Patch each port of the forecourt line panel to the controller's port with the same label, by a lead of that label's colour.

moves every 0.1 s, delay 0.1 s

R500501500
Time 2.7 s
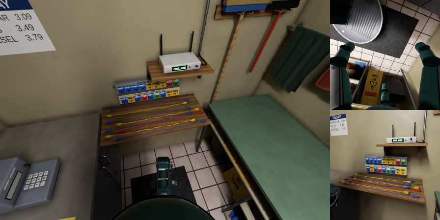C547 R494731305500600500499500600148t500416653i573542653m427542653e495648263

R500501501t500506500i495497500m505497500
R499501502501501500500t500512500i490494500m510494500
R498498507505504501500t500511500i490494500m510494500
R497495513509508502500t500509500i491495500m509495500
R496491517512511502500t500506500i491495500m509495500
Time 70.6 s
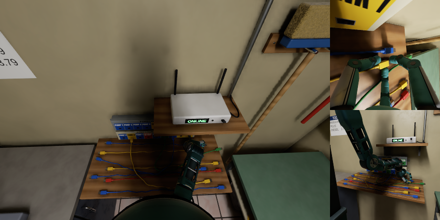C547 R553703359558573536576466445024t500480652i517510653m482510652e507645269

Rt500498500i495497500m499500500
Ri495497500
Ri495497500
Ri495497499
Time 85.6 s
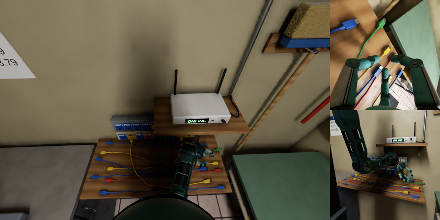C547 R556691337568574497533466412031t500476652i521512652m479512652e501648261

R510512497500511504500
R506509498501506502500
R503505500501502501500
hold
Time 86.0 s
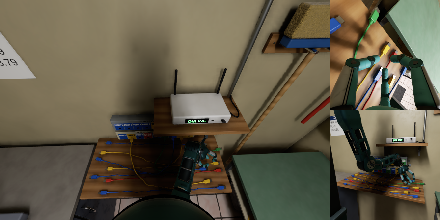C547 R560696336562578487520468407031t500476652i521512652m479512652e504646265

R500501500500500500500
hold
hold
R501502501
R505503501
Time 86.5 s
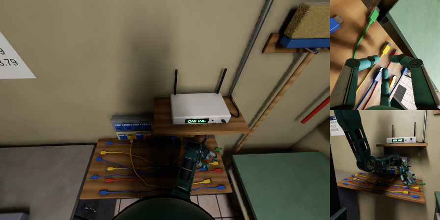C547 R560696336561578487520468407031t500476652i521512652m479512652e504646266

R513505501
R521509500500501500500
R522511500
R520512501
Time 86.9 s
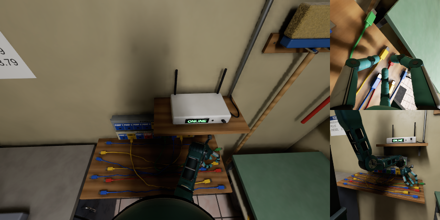C547 R566698336561578486519468407031t500476652i521512652m479512652e506646267

R512512501
R506511500
R501508499
R500505500t500502500i498499500m502499500
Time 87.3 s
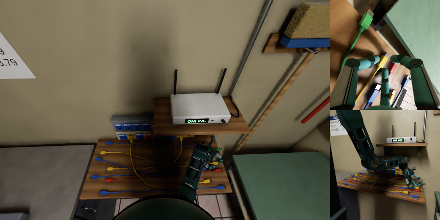C547 R571703336561578486519468407031t500476652i521512652m479512652e509645269

R500504500t500505500i496498500m504498500
hold
R500504499t500504500i496498500m504498500
Rt500504500i496498500m504498500
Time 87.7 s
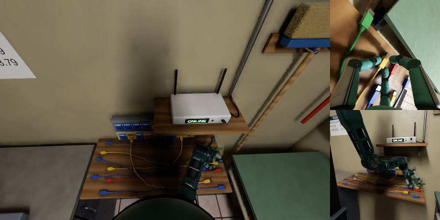C547 R571704336561578486519469407023t500481652i517510652m482510652e509645269

Ri496498500m504498500
Rt500498500i496498500m499500500
Rt500498500i496498500
R501503500i496498500
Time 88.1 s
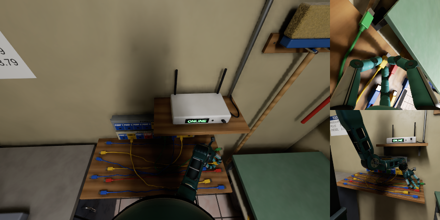C547 R571704336561578486519469407018t500483652i513508652m484509653e509645269

Ri496498500
Ri496498500
Ri496498500
R500503500t500500501i498499499m501499499
Rt500504498i494496496m506496497
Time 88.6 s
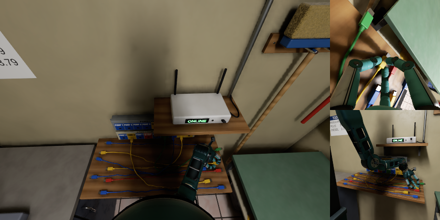C547 R571704336562578486519468407016t500482652i509505653m483510652e509645270

R500503500500500500500t500505498i493496495m507496497
R500501500
R500499500i494497497
R500494500m506497497
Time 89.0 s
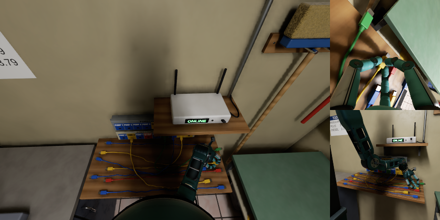C547 R571703336562577486519468407011t500483652i507504651m485509651e509645269

R500489500t500505498m507496497
R500485500t500506497m508495496
R500485500i499499500m507495497
R500488500m507495497
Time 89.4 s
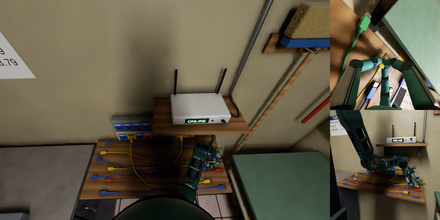C547 R571698336562578486519469407009t500483652i504502650m486508651e508645269

R500492501
Rm507494497
Rm507494496
Rm507494496
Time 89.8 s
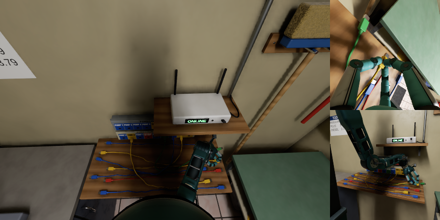C547 R571695336562578486519469407009t500483651i504502650m486508652e508645268

Ri500499500m507494496
Rm506493496
Rm506493496
Ri500499500m506493496
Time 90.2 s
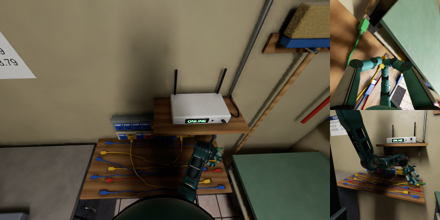C547 R571695336562578486519468407009t500483652i504502650m486508652e508645269

Rt500506497i501500500m506493496
Ri501500500m506493496
Rt500507497i501500500m506492495
R500500500t499510495i496497497m510490493
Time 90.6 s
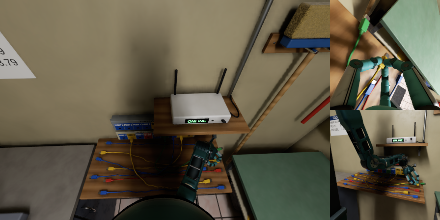C547 R571695336562578486519468407009t500483651i505503650m486508651e508645269

R500499501500499500500t499513494i492494495m513488491
R500498503500495499500t499513494i492494495m513487491
R499497504500490498500t499513494i494495496m513487491
R499496505500486497500i496496497m513487490
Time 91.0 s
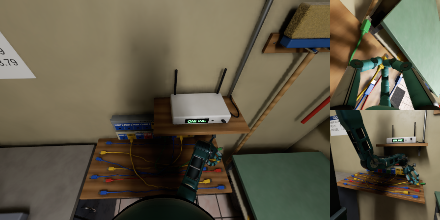C547 R571694337563577489523468408006t500484651i502501649m486508651e508645268

R498497505500483496500t499513494i496497498m513486491
R498498506500482496500t499513493i497497498m513486490
R497498508500482496500t499513493i497497498m513486490
R497497510501482497500t499513493i497497498m513486490
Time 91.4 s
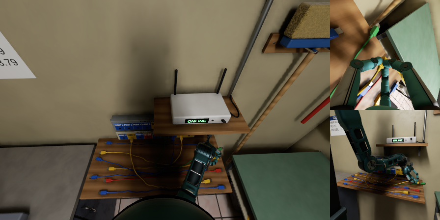C547 R570692340568573505542466416006t500484651i502501649m486508651e507646265

R496496511501482497500t499513493i498497499m513486490
R495495513501482497500t499514493i498497499m513486490
R494495516501482497500t499514493i498498499m513485490
R492495518501482497500t499514493i498498499m513485490
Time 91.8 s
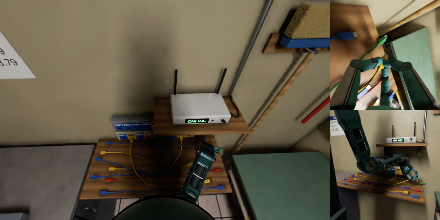C547 R568690345567570523561465429006t500484651i502501649m486508651e506647262

R491494519502482497500t499514493i499498499m514485490
R489494519502482497500t499514492i499498499m514485489
R488493518502482498500t499514492i499498499m514485489
R486494517502482498500t499514492i499498499m514485489
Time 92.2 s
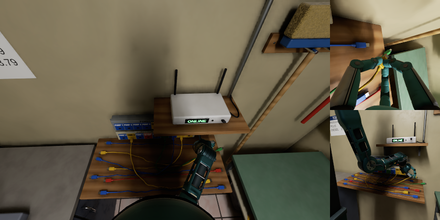C547 R564687353562567541575463445006t500484651i503502649m486508651e507647263

R484495516502482498500t499514492i500498500m514484489
R482497513502482498500t499514492i500498500m514484489
R481498511503482498500t499515492i500498500m514484489
R481499507503482499500t499515492i500498500m514484489
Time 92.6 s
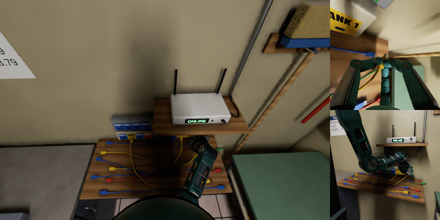C547 R557685360551563558586462465007t500485651i503502650m486508651e508646264

R480501504503482499500t499515492i499498499m514484489
R480502500503482499500t499515492i499498499m514484489
R479504497503482499500t499515492i499498499m514484489
R480505495503482499500t499515492i499498499m514484489
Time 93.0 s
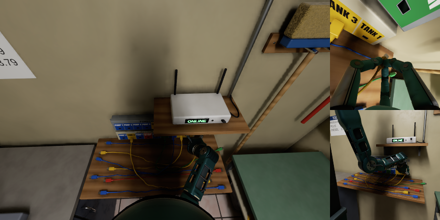C547 R548685362536560572591462486007t500485651i503502650m486508651e508647263

R480507494503482499500t499515492i499498499m514484489
R481509494503482499500t499515492i499498499m514484489
R483510496503483499500t499515492i499498500m514484489
R487510498503486500500t499515492i499498500m514484489
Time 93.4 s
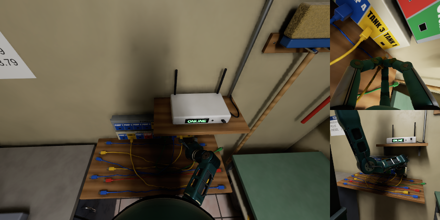C547 R540687360517556581591460508007t500485651i503502650m486508651e508647261

R491507501502492500500t499515492i499498499m514484489
R496504501501496500500t499515492i499498499m514484489
R499502501t499515492i499498499m514484489
Rt499515492i499498499m514484489
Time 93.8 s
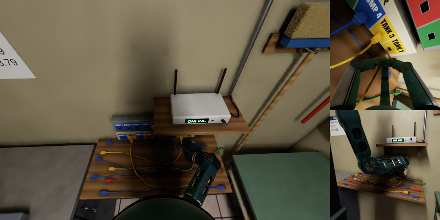C547 R536689360508553584590460517007t500485651i503502650m486508651e508647261

Rt499515492i499498499m514484489
Rt499515492i499498499m514484489
Rt499515492i499498499m514484489
R500501501t499515492i499498499m514484489
R500501504499500500500t499515492i499498499m514484489
R499501507498500499500t499515492i499498500m514484489
R499501511497500499500t499515492i499498500m514484489
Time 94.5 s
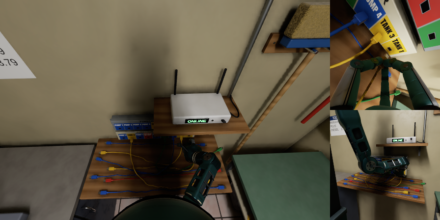C547 R536689360508554584590460517007t500485651i503502650m486508651e509647262

R498501514497500500500t499515492i499498499m514484489
R499501514498500500500t499515492i499498499m514484489
R500501512t499515492i499498499m514484489
R500501508t499515492i499498499m514484489
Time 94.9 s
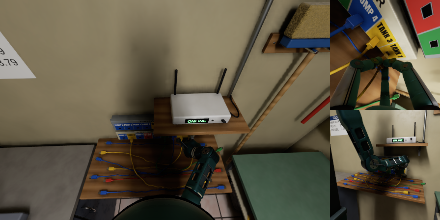C547 R536689365508557582590460519007t500485651i503502650m486508651e511645266

R500500506t499515492i499498499m514484489
Rt499516491i499498499m515483488
R500501504t499517490i497496498m517482487
Rt499519489i495495497m519481485
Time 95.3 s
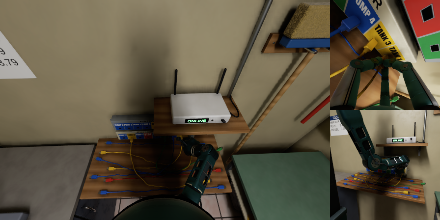C547 R536689368508557582590460519007t500485651i503502650m486508651e511644269

Rt499520488i494495496m520480483
Rt499519489i494495496m520480483
Rt499518490i495495497m519480484
Rt499518490i495495497m518481485
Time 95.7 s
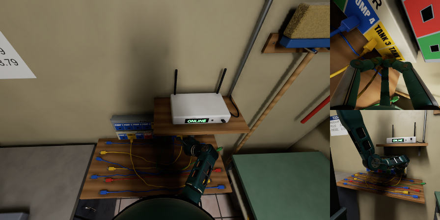C547 R536689368508557582590460519006t500485651i503502649m487508650e511644269

Rt499518490i495495497m519481485
Rt499518490i496496497m518481485
R500502504t499517490i497496498m517481486
R500502506t499517491i498497499m516481487
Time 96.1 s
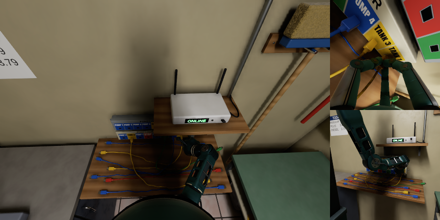C547 R536689368508557582590460519006t500485651i503502650m487508650e511644269

R500502508t498516491i498497499m516482487
R500502509t499516491i498497499m515482487
R500502510t499516491i498497498m515482487
R500502510t499516492i498497499m515482488
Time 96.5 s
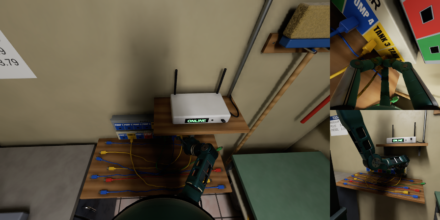C547 R536689369508557582590460519006t500485651i503502650m486508650e512644271

Rt499516491i498497499m515482488
Rt499515491i498497499m515482488
R500502509t499515492i498497499m515482489
Rt499515492i498497499m515482489
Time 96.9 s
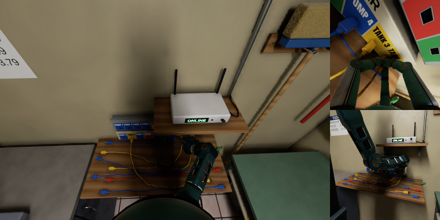C547 R536689370508557582590460519006t500485651i503502650m486508650e512644272

Rt499515492i498497499m515482489
Rt499515492i498497499m515482489
Rt499515492i498497499m515482489
Rt499515492i498497499m515482489
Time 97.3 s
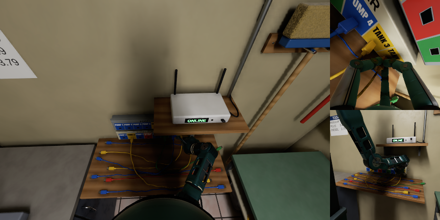C547 R536689370508557581590460519006t500485651i503502650m486508650e512644272

Rt499515492i498497499m515482489
Rt499515492i498497499m515482489
R500502506t499509496i499498499m509491494
R501502502t500501500i500499500m501499500
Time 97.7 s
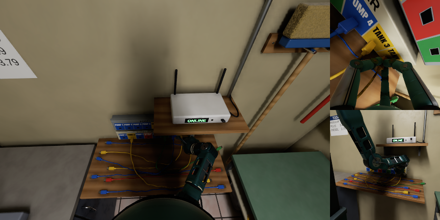C547 R536689370508557581590460519006t500485651i503502650m486508650e512644272

R501502500t500499500i501500500m499500500
R500502499500500500500t500499500i502501500m499501500
R500503496503499500500t500498499i503502500m499501499
R501506490510498499500t500498499i503502500m499501499
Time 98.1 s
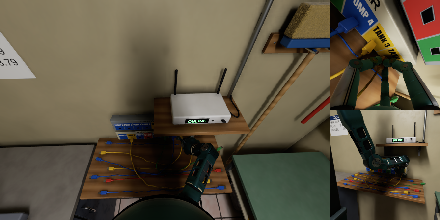C547 R536689369508557582590460519010t500483651i504502650m484509651e512644269

R502509485516498499500t500498499
R502511482518499499500t500499500m499501500
R502510484518499498500m500500501
R501509488518498498500t500502500m502499500
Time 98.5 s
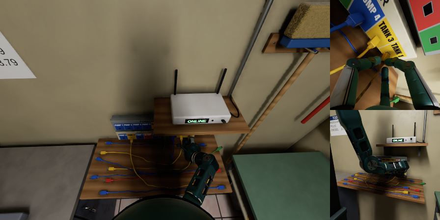C547 R536691364507541591589456513015t500481650i508504650m483510650e509646262

R501507494519498498500t500500502i503502502m500500502
R500505498519498498500t500501502m501500502
R501504499515499499500t500502502m501499502
R501502500508499499500t500504501m503498501
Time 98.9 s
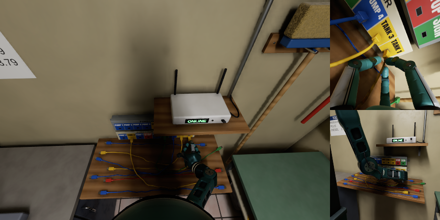C547 R536693361505516599587451503016t500481652i510506652m483510652e510647260

Rt500505500m504497500
Rt500506500m505497500
Rt500506499m505497499
Rt500506500m505497500
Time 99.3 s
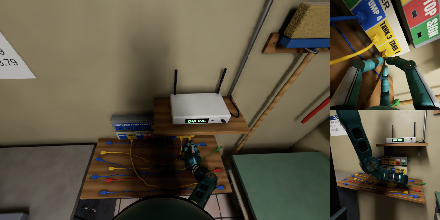C547 R537693361505509600587450500010t500487653i511506652m487507653e511646261

Rt500505500m505497500
Rt500505500m504497500
Rt500506499m505497499
Rt500507499m506497499
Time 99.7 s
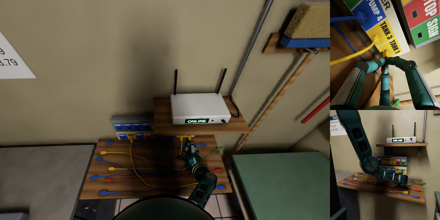C547 R536693361505509599587450500003t500492653i511506652m492505653e511646261

Rt500502499m506496499
Rt500509495i492495496m511494494
Rt500517490i482490490m520488486
Rt500524486i476486483m527485479
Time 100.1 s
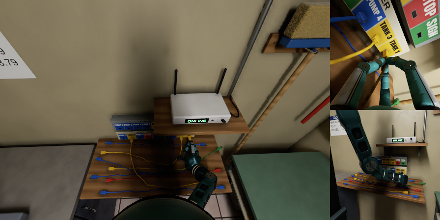C547 R536693361505509599587450500001t500493654i510506652m493504654e511646261

Rt500521487i477487484m525486480
hold
Rt500521487i476486483m526485479
Rt500517491i482489489m521488485
Rt500514492i485491491m517490488
R499502501t500517490i481489488m521488485
R497502502t500518489i479488487m523487483
R496502504t500520487i477487484m525485480
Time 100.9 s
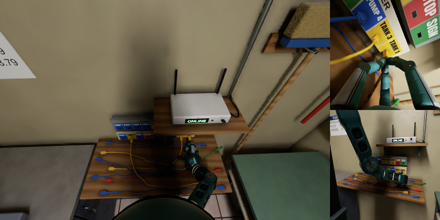C547 R536693361505509599587450500000t500495653i510506652m493504654e511646261

R498501507t500521487i476486483m526485479
R499501511
R500500514t500519489i479488486m524486482
R501500516t500515492i484491490m519489487
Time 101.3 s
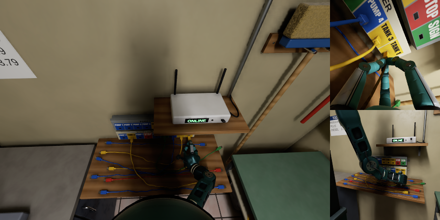C547 R535693362505509599587450501000t500495653i510506652m494504653e511646263

R502500518t500510494i489494494m514492491
R502500519t500507496i493496497m510494494
R502499519
Rt500507497
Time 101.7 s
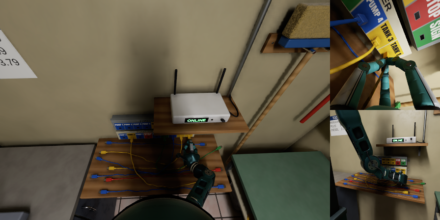C547 R535693365505509599587450500000t500495652i510506651m494504653e512646265

hold
hold
hold
hold
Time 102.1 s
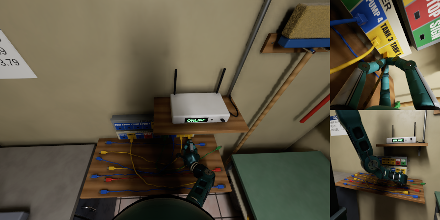C547 R535693365505509599587450500000t500495652i510506651m493504653e512646266

hold
R500500508
R501500503m509495495
R500501501t500502498i497498499m504498497
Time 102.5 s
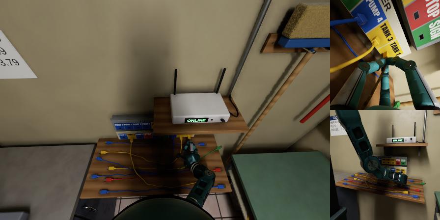C547 R535693364505509599587450500000t500495653i510506651m493504653e512646265

R500501499t500492499i503502500m495503498
R500501498t500485500i508505501m489506499
R500501496t500486500i509505502m489507500
R500501492t500491500
